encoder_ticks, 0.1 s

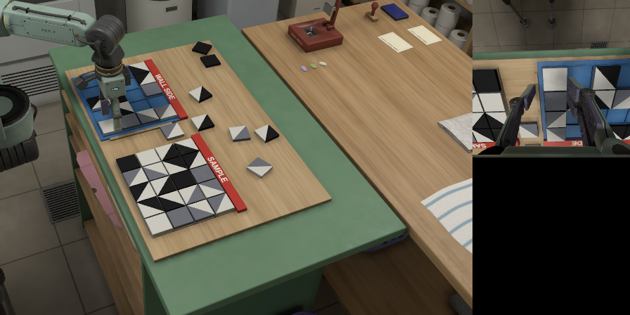R joints -97 103 69 138 -114 -94 -41, 498 126 63, 0 0 -100, 4 100 0, 56. Torso joints 618. Base. Camera 192 -1008 1081, 37 61 -70, 89 -45 8
944,3220,2836,3613,753,980,1577,56,618,0,0,2048

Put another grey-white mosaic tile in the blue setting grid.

1033,3242,2845,3575,747,986,1599,56,617,0,0,2048
